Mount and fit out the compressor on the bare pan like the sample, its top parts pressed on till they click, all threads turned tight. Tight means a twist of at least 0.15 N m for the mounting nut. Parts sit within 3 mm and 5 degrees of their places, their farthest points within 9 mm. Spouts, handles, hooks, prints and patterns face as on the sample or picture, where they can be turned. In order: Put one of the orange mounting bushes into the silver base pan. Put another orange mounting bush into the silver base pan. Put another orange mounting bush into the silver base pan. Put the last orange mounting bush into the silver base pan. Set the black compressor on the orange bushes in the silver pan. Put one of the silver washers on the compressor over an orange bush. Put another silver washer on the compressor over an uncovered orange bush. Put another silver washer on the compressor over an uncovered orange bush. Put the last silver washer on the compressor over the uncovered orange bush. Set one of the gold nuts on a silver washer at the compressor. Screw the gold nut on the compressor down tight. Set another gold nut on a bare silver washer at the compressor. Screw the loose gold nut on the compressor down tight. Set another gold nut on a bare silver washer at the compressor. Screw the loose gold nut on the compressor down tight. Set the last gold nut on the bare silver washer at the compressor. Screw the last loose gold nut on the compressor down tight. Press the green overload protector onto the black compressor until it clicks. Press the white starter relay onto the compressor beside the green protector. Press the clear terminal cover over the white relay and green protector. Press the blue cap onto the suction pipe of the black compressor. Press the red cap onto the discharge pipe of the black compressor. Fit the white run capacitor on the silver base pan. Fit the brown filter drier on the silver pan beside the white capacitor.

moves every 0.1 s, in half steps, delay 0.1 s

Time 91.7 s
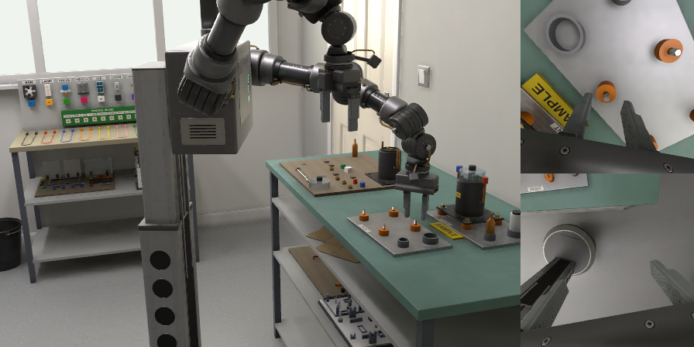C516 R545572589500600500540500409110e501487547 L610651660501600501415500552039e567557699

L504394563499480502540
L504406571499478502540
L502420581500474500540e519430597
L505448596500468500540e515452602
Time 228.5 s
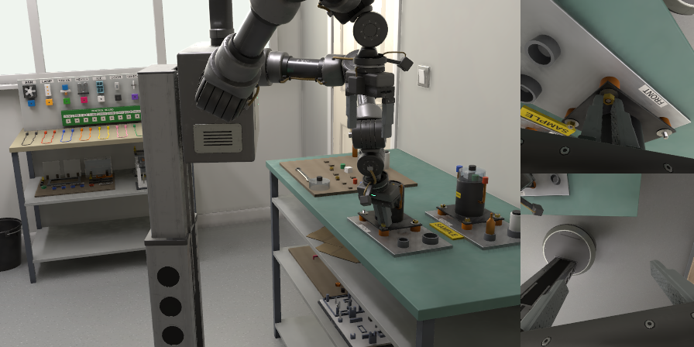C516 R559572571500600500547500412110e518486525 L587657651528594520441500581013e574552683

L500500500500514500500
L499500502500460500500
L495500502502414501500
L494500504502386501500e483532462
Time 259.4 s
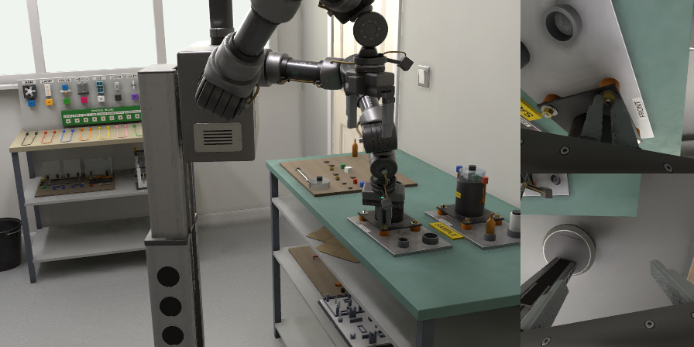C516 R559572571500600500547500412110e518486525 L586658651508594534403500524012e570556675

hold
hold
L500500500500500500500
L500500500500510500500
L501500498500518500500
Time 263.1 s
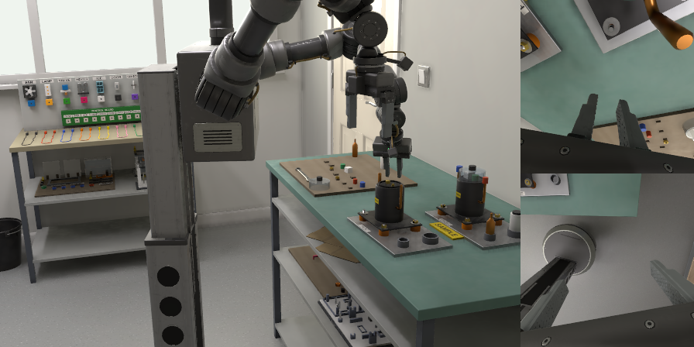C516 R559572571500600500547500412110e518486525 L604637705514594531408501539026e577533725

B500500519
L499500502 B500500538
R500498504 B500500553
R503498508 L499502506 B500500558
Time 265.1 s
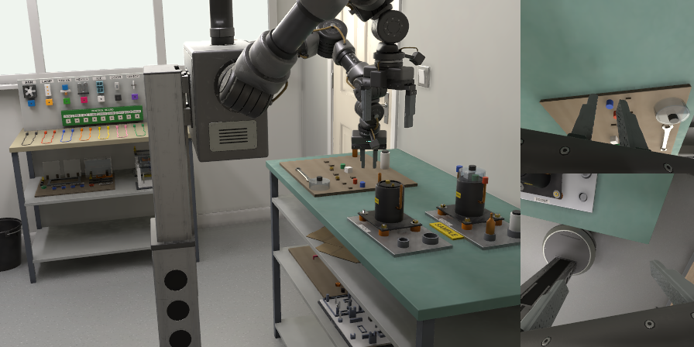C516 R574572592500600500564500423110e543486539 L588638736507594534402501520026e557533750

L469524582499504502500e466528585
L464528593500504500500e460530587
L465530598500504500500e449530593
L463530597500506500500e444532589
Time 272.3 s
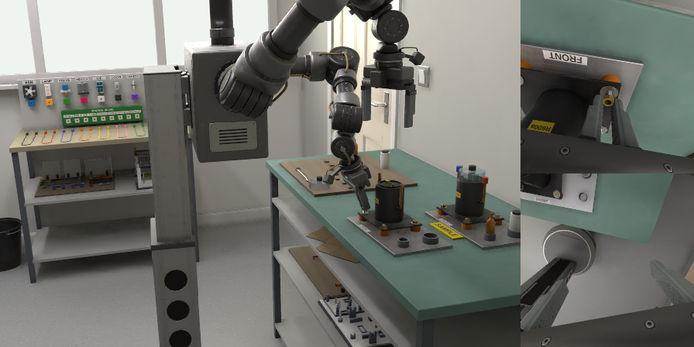C516 R574572592500600500564500423110e543486539 L578656681533594507479500598013e565554724

L500510500
L500510500
L500500500
hold
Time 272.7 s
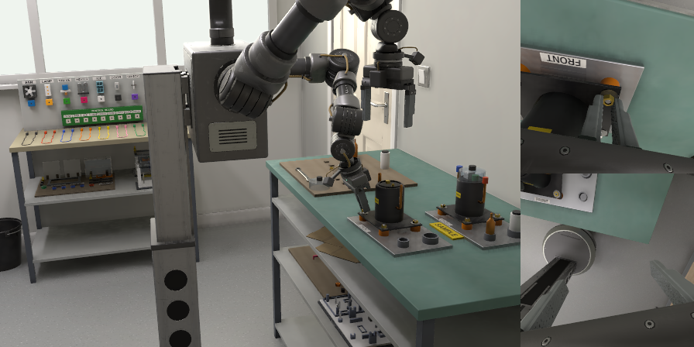C516 R573572592500600500564500423110e543486539 L578657681534594507479500598013e565555724

hold
hold
hold
hold
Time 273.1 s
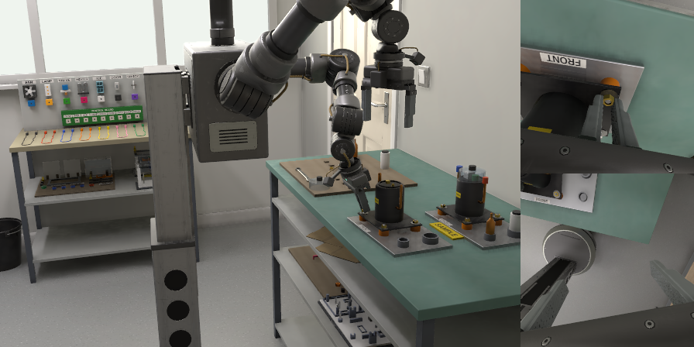C516 R574572592500600500564500423110e543486539 L578657681534594507479500598013e565555724

L500502500500534500500
L499502497502568501500
L499502497499596502500
L497502497499608502500e482488588
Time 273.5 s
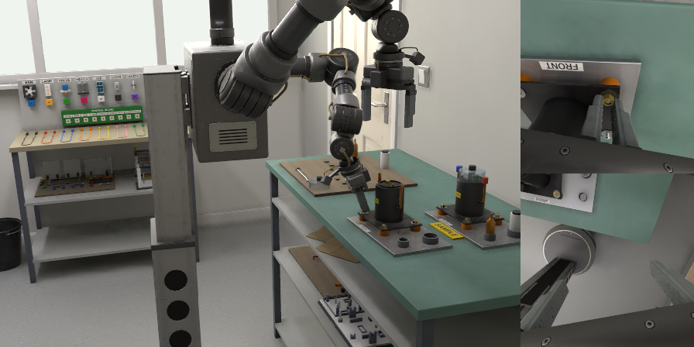C516 R574572592500600500564500423110e543486539 L578657680534594498509499600013e563554733

L497502497500608500500
L497502497500598500514e478510571
L496500498500566500500
L498500499500528500500
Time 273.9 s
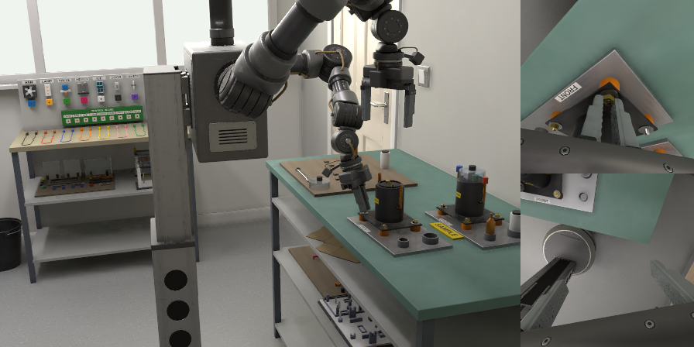C516 R574572592500600500564500423110e543486539 L578657680524594476570500571013e560555748

L502498501503468499500
L504498502502416501500e512520457
L502498501500390500500
L503500503501386498500
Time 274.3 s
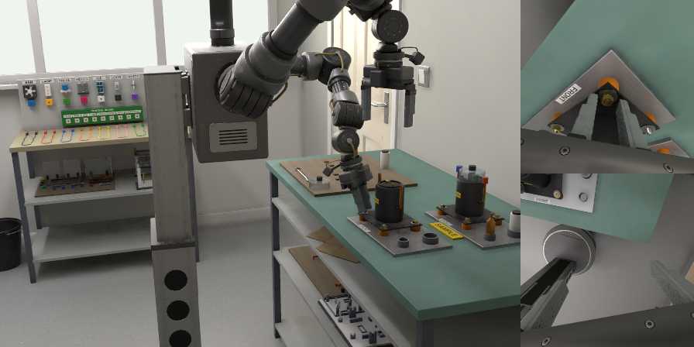C516 R574572592500600500564500423110e543486539 L578657680529594484547500588027e561557741

L502500505501398498500
L502500505501414498483
L500500504503442499500
hold
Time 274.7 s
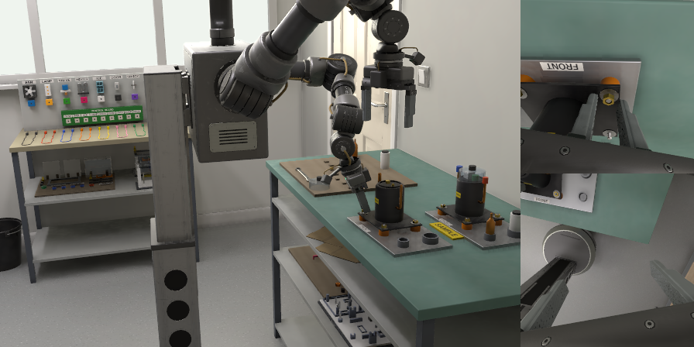C516 R574572592500600500564500423110e543486539 L578657681534594506484500599015e564560727

L498498499500526500500
L499500497499576502500e491488566
L498500495499606502497
L496500494500614500497
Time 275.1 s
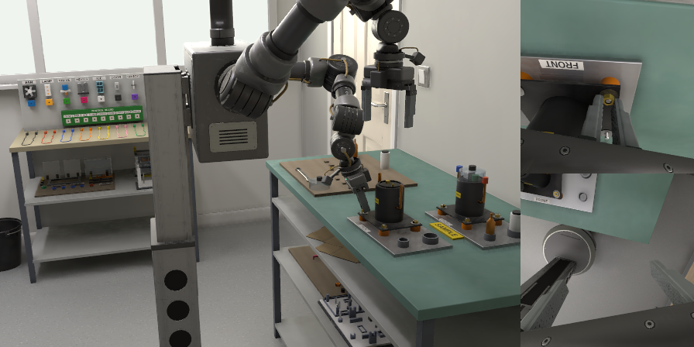C516 R574572592500600500564500423110e543486539 L578657680533594497509500600013e562558736

L495498496500606500506
L495498496500590500514e484486552
L496498498500564500500
L498498499500532500500
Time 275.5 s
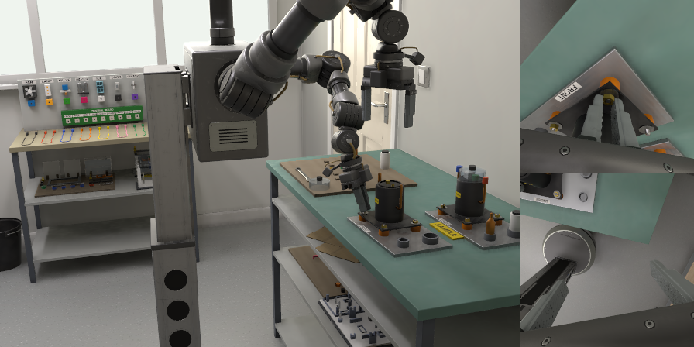C516 R574572592500600500564500423110e543486539 L578657679524594476570500572013e559557748

L499498502500484500500
L501500503500434500500
L502502505502400501500
L503500503502386501500
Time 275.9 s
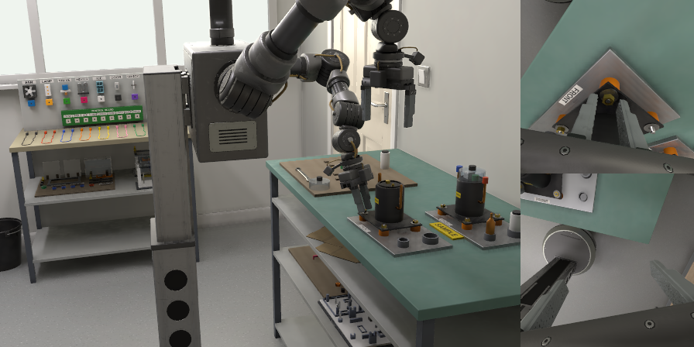C516 R574572592500600500564500423110e543486539 L578657680528594482554500584027e561558743

L503498503501392498500
L501498503501404498500
L500500504501430498483
L500500504503462499500
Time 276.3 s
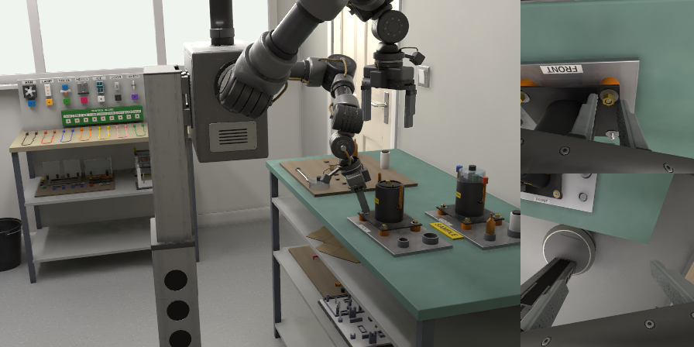C516 R574572592500600500564500423110e543486539 L578657680534594504487500599027e564561729

L499500502502504501500e502490494
L501500498500556500500e495484541
L500500496500596500500
L498500495500612500497
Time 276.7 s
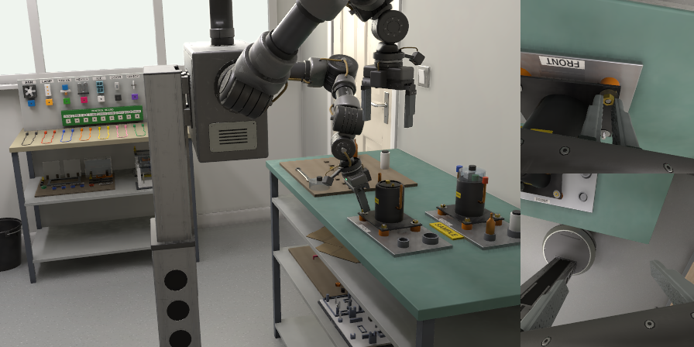C516 R574572592500600500564500423110e543486539 L578657681534594500501500600013e563559734

L498500495500612500497e478492586
L497500497500598500497
L497500497500576500513
L498500499500544500500
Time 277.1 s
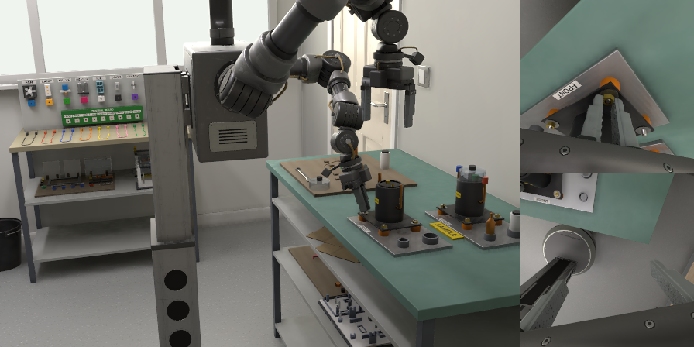C516 R574572592500600500564500423110e543486539 L578657680525594477566500575013e559557748

L500500500500506500500
L501500503500452500500e508500471
L501500503502410501500
L503500503503390499500e522520424
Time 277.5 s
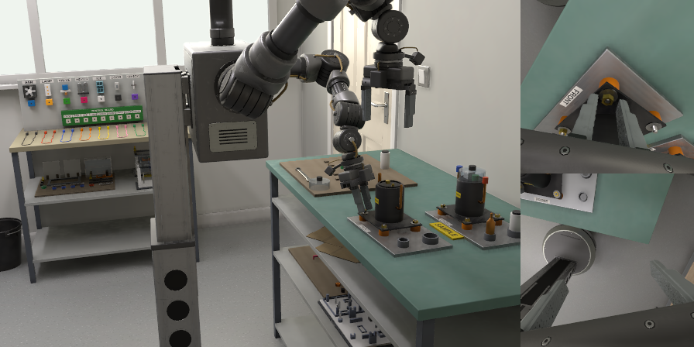C516 R574572592500600500564500423110e543486539 L578657680527594480559500580026e561557744

L503500503501388498500
L502498505501402498500
L500498504501418498483
L498500504502450501500e508496447
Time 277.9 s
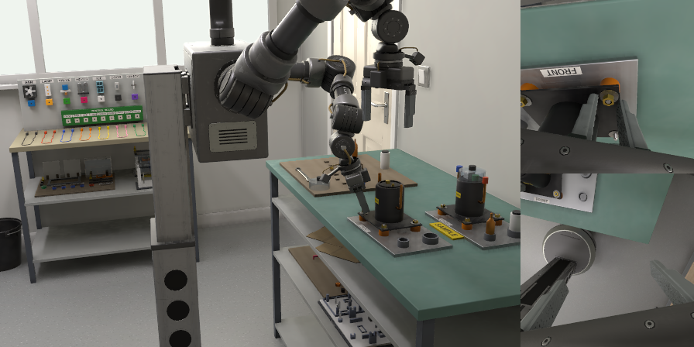C516 R574572592500600500564500423110e543486539 L578657681534594503492500600026e563561730

L499500502500476500500
L499500502500494500500e503486488
Le501490492
hold
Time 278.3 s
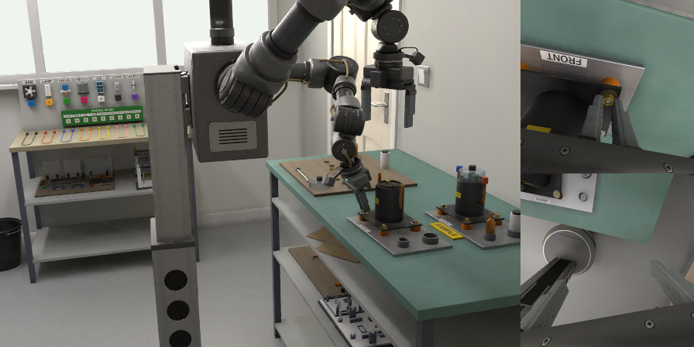C516 R574572592500600500564500423110e543486539 L578657681533594508476500597013e564559726

hold
hold
hold
L501500498500544500500
L500500496500588500500
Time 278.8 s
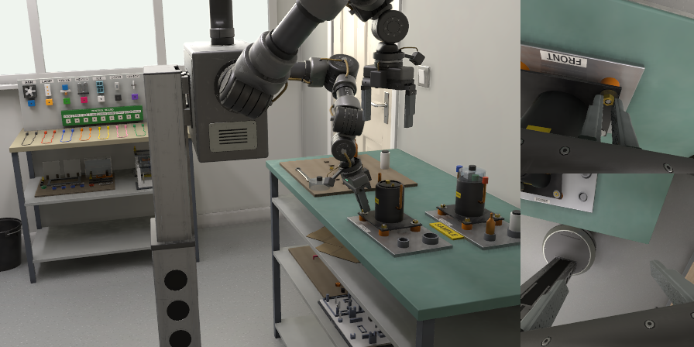C516 R574572592500600500564500423110e543486539 L578657681533594505485500599013e564559728

L500500496500610500500
L498500495500610500500
L498500495500602500500
L497500497500586500514e485486550
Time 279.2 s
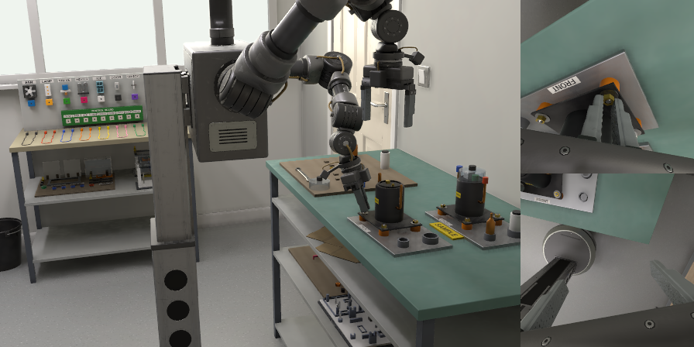C516 R574572592500600500564500423110e543486539 L578657680530594483549500587013e561558742

L499500497500558500500
L498500499
L499500502502474501500
L501500503502424501500
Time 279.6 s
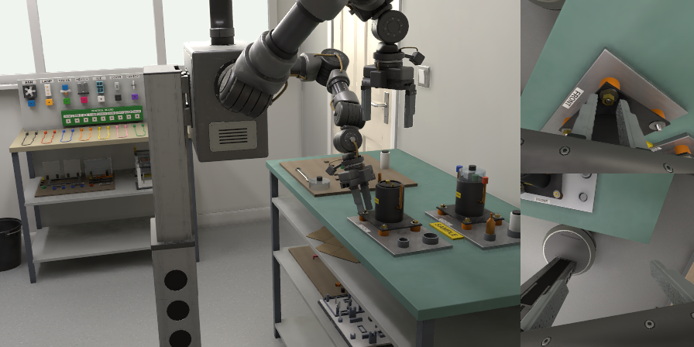C516 R574572592500600500564500423110e543486539 L578657680524594476570500571027e559557748

L503500503501394498500
L503498503501386498500
L503498503501394498500
L502500505503410499483
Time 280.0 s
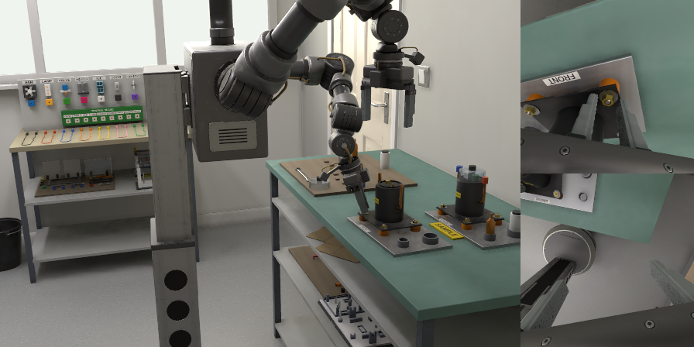C516 R574572592500600500564500423110e543486539 L578657680534594498505500600027e563560734

L500500504503438499500
L499498502500468500500e505494467
L500500500500516500500
L501500498500566500500
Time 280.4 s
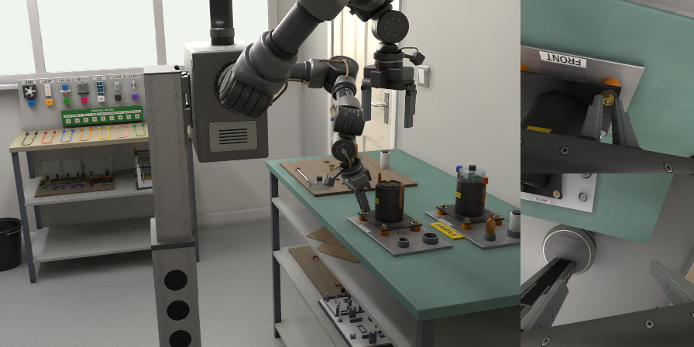C516 R574572592500600500564500423110e543486539 L578657681533594506482500598013e564560727

L500500496500602500500e485488585
L498500495500614500497
L498500495500608500497
L497500497500592500506
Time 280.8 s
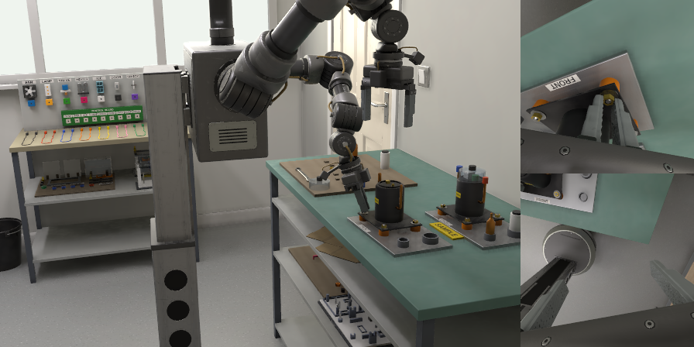C516 R574572592500600500564500423110e543486539 L578657680531594485543500590013e562558740

L497500497500570500513
L498500499500538500500
L500500500500496500500
L501500503500442500500e512500468
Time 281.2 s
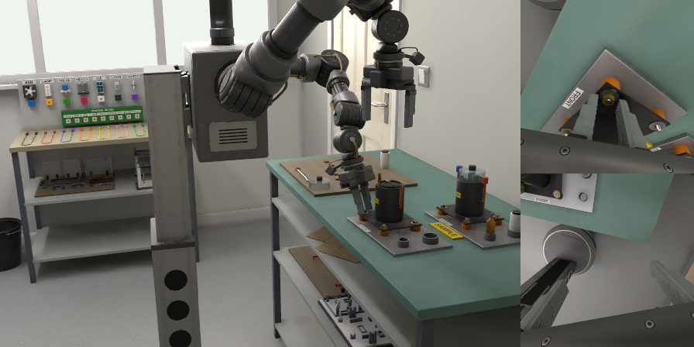C516 R574572592500600500564500423110e543486539 L578657680523594475573500569026e559558749

L501500503500406500500e517512444
L502498505503388499500
L502498505503390499500
L503500503501402498500
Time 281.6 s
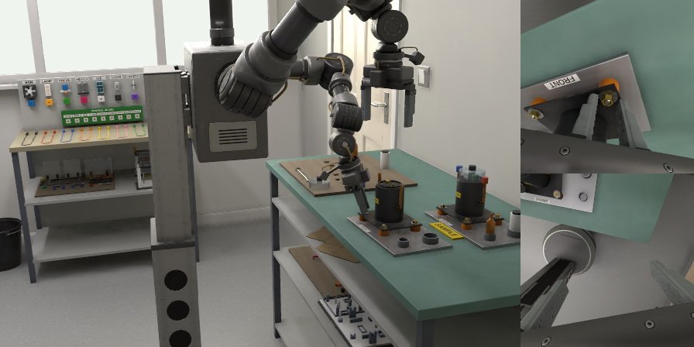C516 R574572592500600500564500423110e543486539 L578657680533594496512500599026e563560735

L500500504501424498483
L500500504502456501500e507496457
L499500502502494501500
L500500500500548500500e496486535
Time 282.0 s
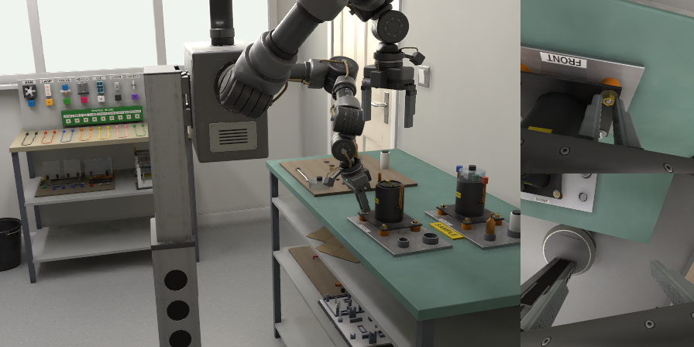C516 R574572592500600500564500423110e543486539 L578657681533594507479500598013e564560727

L500500496500590500500
L500500496500608500500
L498500495500612500500e478492586
L497500497500600500500
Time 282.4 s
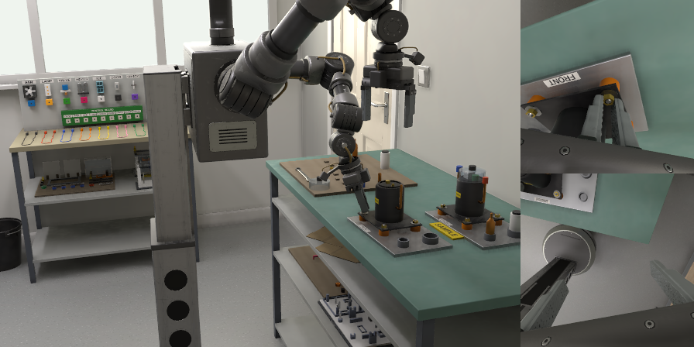C516 R573572592500600500564500423110e543486539 L578657680530594485544500590013e561558743

L497500497500582500514
L498500499500550500500
L498500499500516500500
L502500501500462500500e507502479
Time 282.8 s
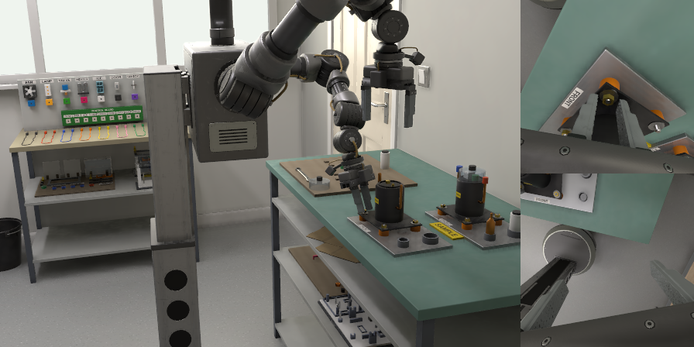C516 R574572592500600500564500423110e543486539 L578657680523594475575500567027e559557749

L501500503500418500500
L503500503500392500500
L503500503502388501500
L503498503503398499500
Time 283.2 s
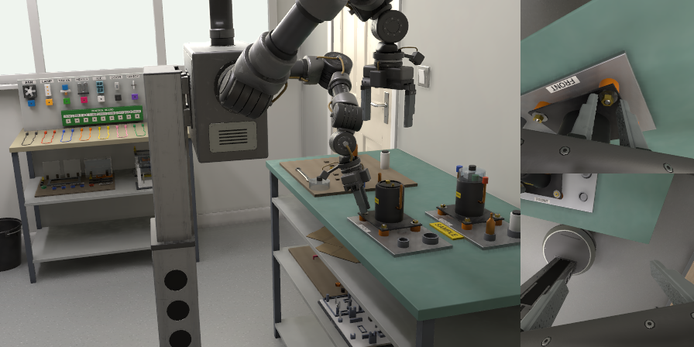C516 R574572592500600500564500423110e543486539 L578657680533594493519500598027e562559737

L500500504503414499483
L498500504501444498500
L498500504500472500500
hold
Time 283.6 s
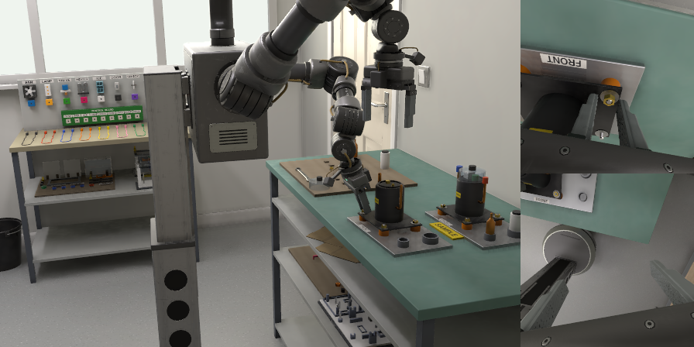C516 R574572592500600500564500423110e543486539 L578657681533594508477500597013e564561727

L500500500500498500500
hold
L500500500500500500497
L500500500500500500497
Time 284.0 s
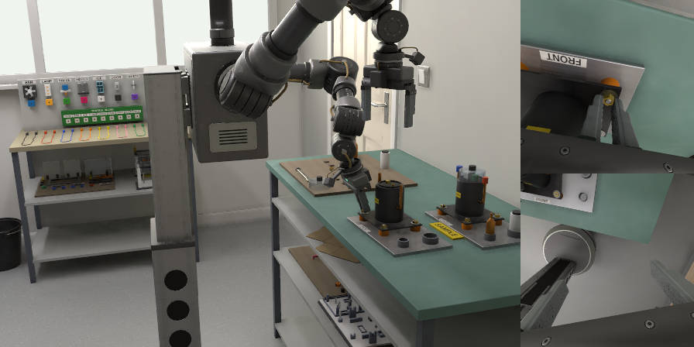C516 R574572592500600500564500423110e543486539 L578657681533594508476500597013e564561727

L500500500500500500497
L500500500500500500505
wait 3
L501500498500544500500
L500500496500588500500
L500500496500612500500
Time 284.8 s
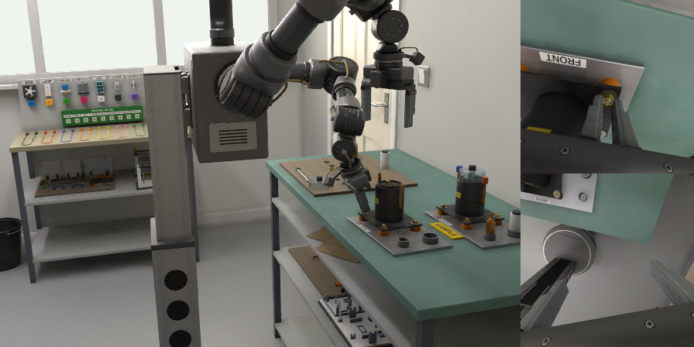C516 R574572592500600500564500423110e543486539 L578657681534594502495499600013e563561734

L498500495500612500500
L497500497500602500500e479488574
L497500497500584500514
L499500497500556500500
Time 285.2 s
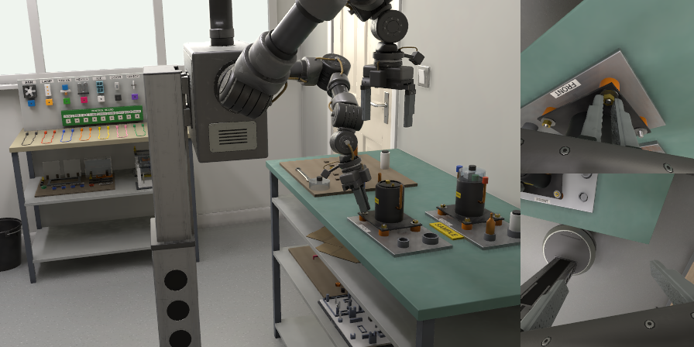C516 R574572592500600500564500423110e543486539 L578657680527594479562500578013e559559748

L498500499
L501500503502472501500
L501500503502424501500
L501500503500394500500
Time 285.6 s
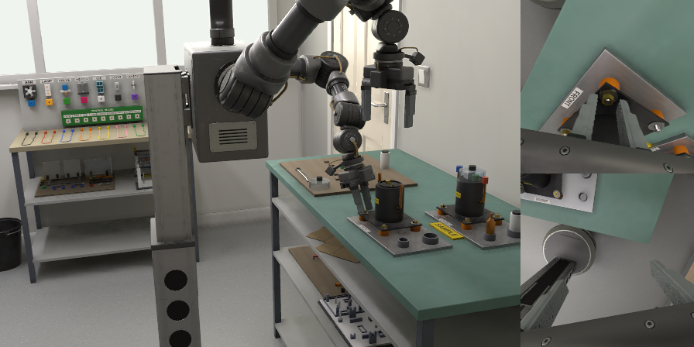C516 R574572592500600500564500423110e543486539 L578657680526594478565500576027e560560747

L502500505501386498500
L502500505501396498500
L502500505503410499483
L500500504502436501500e510500437
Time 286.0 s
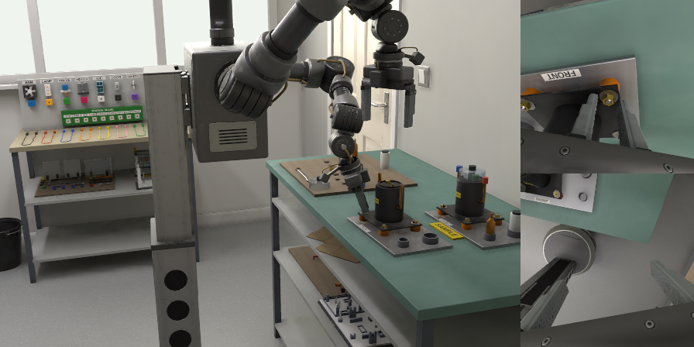C516 R574572592500600500564500423110e543486539 L578657681534594500498500600027e563562731

L499498502502468501500
L499498502500516500500
L499500497500566500500e492492553
L498500495500600500500
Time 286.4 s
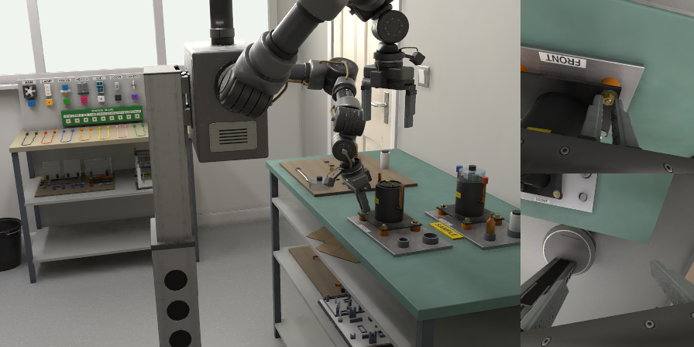C516 R574572592500600500564500423110e543486539 L578657681533594506482500598013e564562729

L498500495500614500497
L495500496500608500497e479488580
L495500496500594500506
L496498498500570500514
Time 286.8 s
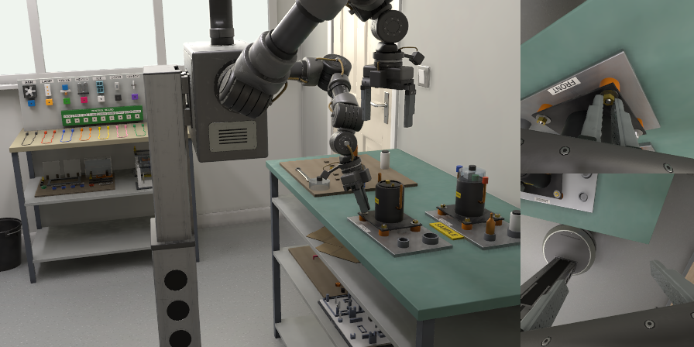C516 R574572592500600500564500423110e543486539 L578657680528594480558500582013e559559747

L498498499500540500500
L500500500500496500500
L501500503502442501500
L500500504502404501500
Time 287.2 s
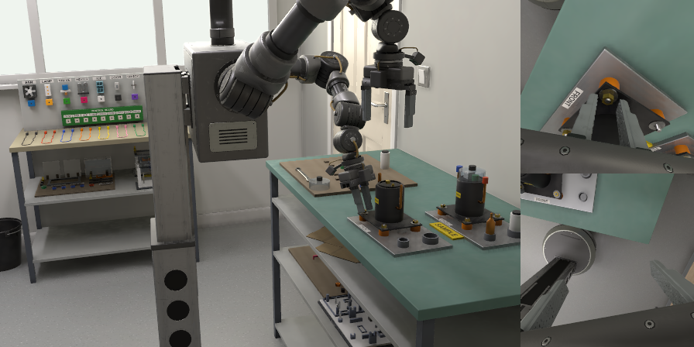C516 R574572592500600500564500423110e543486539 L578657680524594476570500572027e559560748

L503500503501390498500
L503500503501390498500
L502500505501402498500
L500500504501424498483e513498425
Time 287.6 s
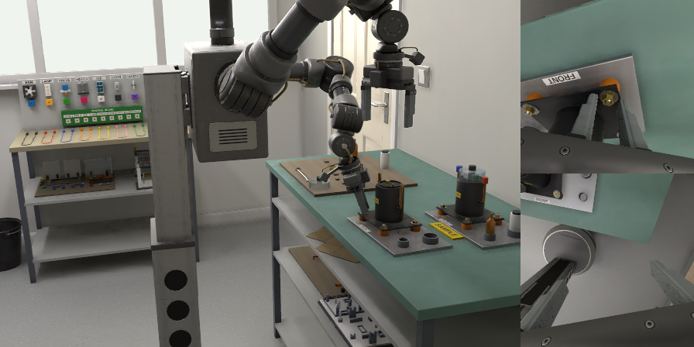C516 R574572592500600500564500423110e543486539 L578657680534594499504500600027e563562733

L498500504502456501500
L499498502502494501500
L500500500500546500500
L500500496500588500500
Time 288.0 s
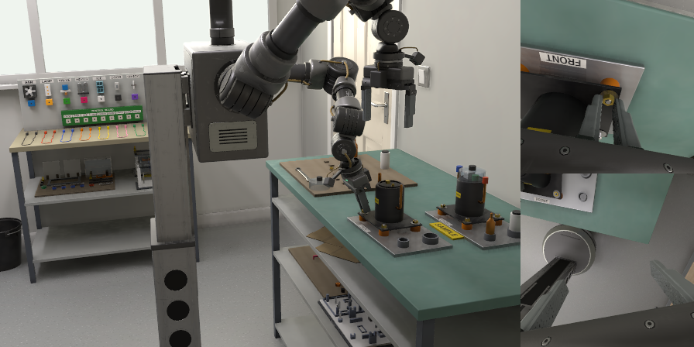C516 R574572592500600500564500423110e543486539 L578657681533594506483499599013e563561730

L500500496500610500500
L498500495500614500497e478488591
L498500495500600500497
L497500497500582500513
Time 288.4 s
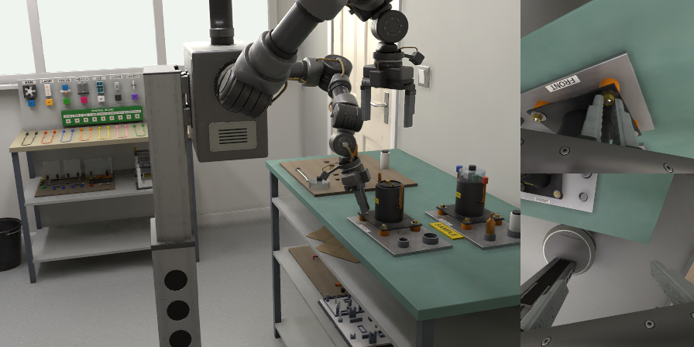C516 R573572592500600500564500423110e543486539 L578657680529594482553500585013e560560747

L499500497500550500500
L500500500500516500500
L502498501500462500500
L501500503500416500500
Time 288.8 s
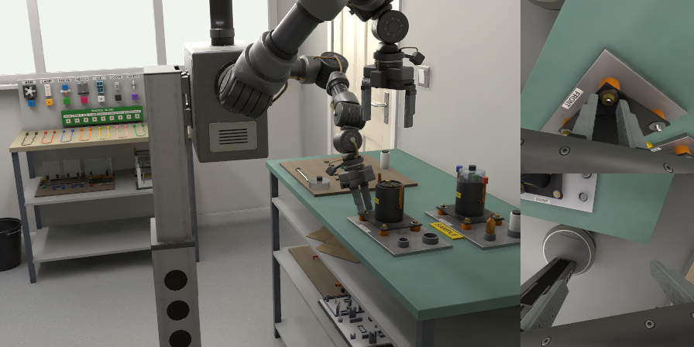C516 R574572592500600500564500423110e543486539 L578657680523594476573500568026e559559749

L501500503500392500500
L502500505501388498500
L502498505501398498500
L500500504501412498483e516500418
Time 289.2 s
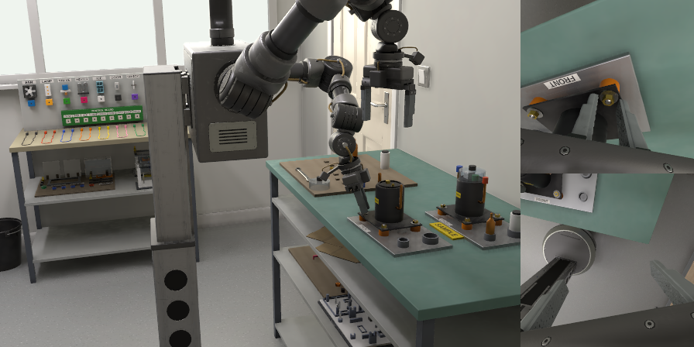C516 R574572592500600500564500423110e543486539 L578657681534594496511500599026e562562735

L500500504502442501500
L501498503502472501500
hold
hold
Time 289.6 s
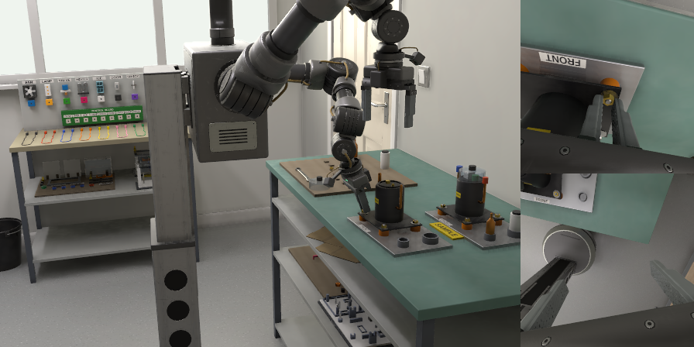C516 R574572592500600500564500423110e543486539 L578657681533594508476500597013e564562727

hold
hold
hold
hold
L501500498500544500500
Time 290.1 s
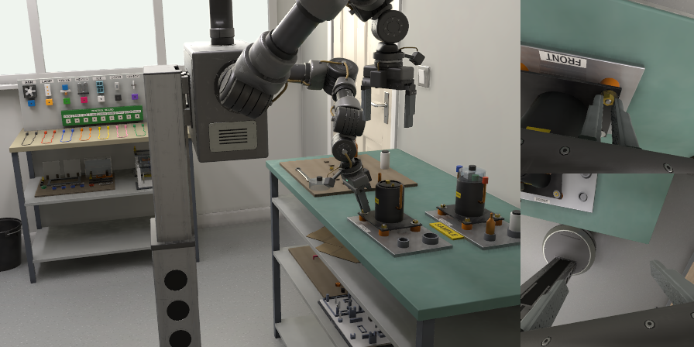C516 R574572592500600500564500423110e543486539 L578657681533594508476500597013e564562727

L500500496500586500500e490488570
L498500495500610500500
L498500495500612500500
L497500497500602500500
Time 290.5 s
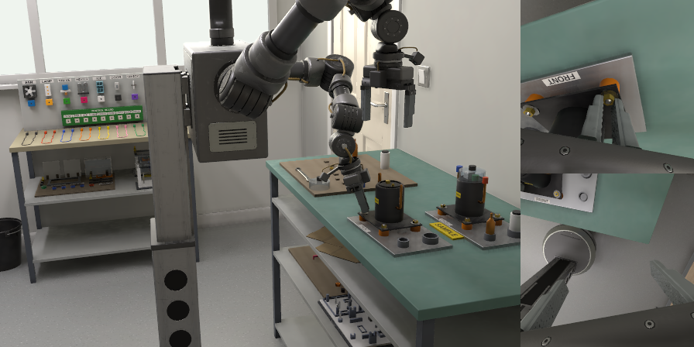C516 R574572592500600500564500423110e543486539 L578657680531594486542500591013e561560743

L497500497500584500514
L496500498500556500500
L498500499
L500500500500474500500e506496485
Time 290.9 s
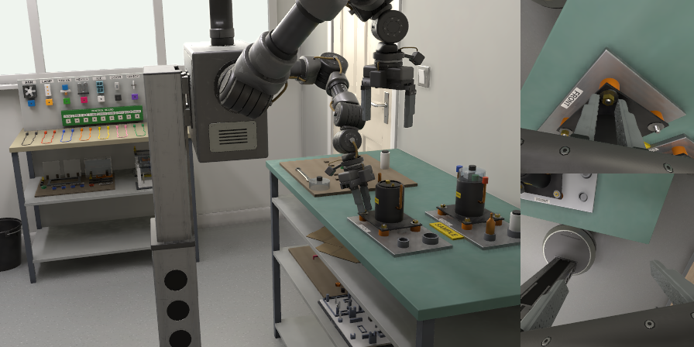C516 R574572592500600500564500423110e543486539 L578657679523594475575500566027e558559750

L503500503500424500500
L503500503500396500500e518518434
L502500505500386500500
L502498505503394499500
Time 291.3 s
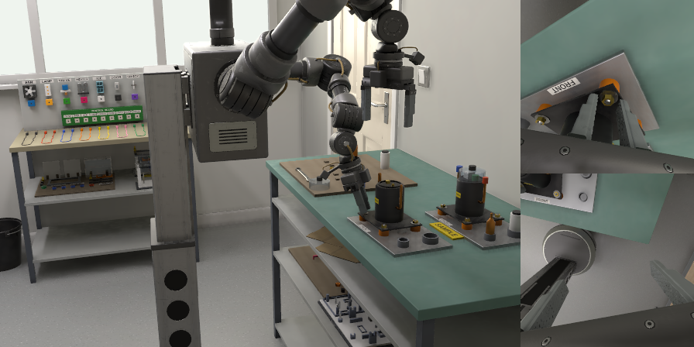C516 R574572592500600500564500423110e543486539 L578658680533594492524501597027e561562740

L500498504503408499483
L498500504503438499500e512494436
L498500504500468500500
L502500501500516500500
